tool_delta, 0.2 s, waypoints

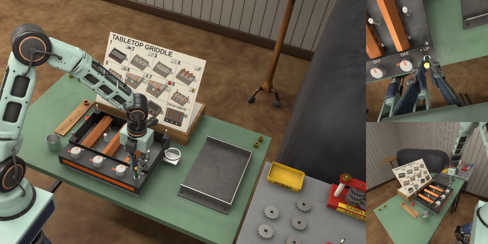R -79 1104 891, -1 100 0, 92 1 -39, 13. Base. Camera 1241, 5 70 71, 100 -8 0

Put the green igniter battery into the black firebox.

R500500505498500499496 B500500500
